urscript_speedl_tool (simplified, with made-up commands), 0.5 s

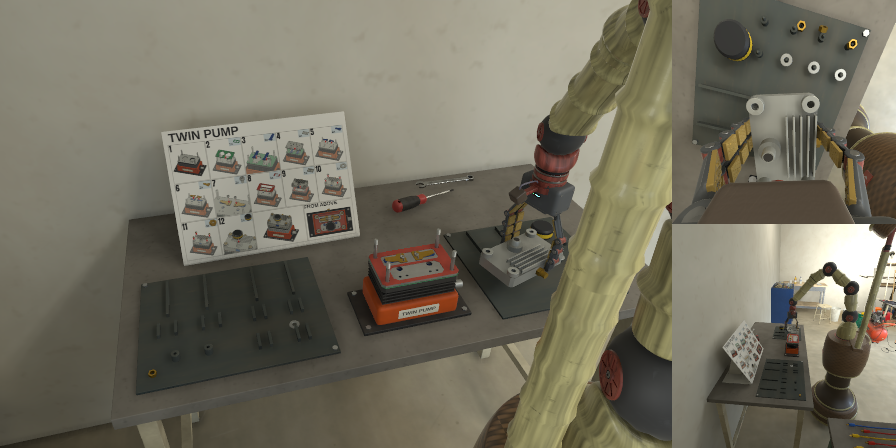R 418 706 882, 0 100 0, 52 0 -85, 96. Base. Camera 1582, 0 59 81, 100 0 0

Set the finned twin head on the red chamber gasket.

speedl(in_tool([-0.066, -0.017, -0.055, 0.01, 0.02, -0.73]), a=5)
rq_move(100)
set_base([0.000, 0.000, 0.000])
